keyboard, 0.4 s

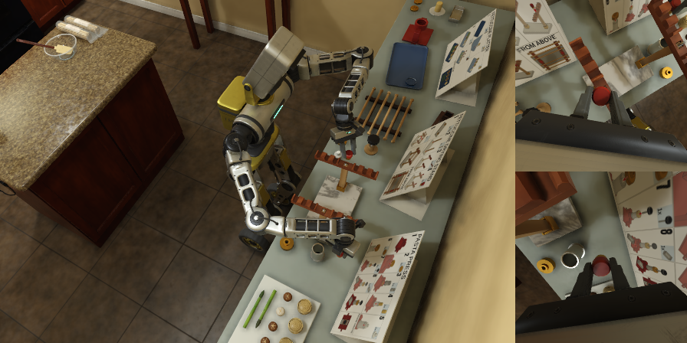R 174 1396 505, 0 100 0, 79 0 -61, 31. L 239 1289 873, 14 91 -39, -94 0 -33, 31. Base. Camera 1572, -8 84 53, 100 10 0

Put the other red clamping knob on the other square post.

R> a10 r72 w28 q38 x31 L> a6 f11 s10 e2 x31
